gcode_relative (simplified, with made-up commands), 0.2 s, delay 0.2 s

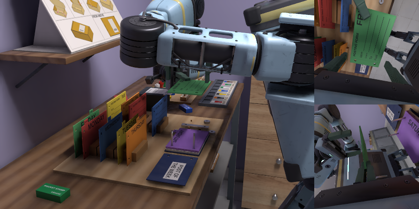R 368 -94 1049, -66 75 0, 0 1 -100, 4. L 336 20 1091, 0 0 -100, -100 -1 0, 110. Base. Camera 73 1080 1357, 31 -90 -31, -95 -32 0

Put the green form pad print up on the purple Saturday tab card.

T1 G91 G1 X0.0 Y0.0 Z0.0 A0.0 B0.0 C0.0 S0.0
T2 G91 G1 X-0.7 Y-1.3 Z-11.0 A0.0 B0.0 C0.5 S109.5
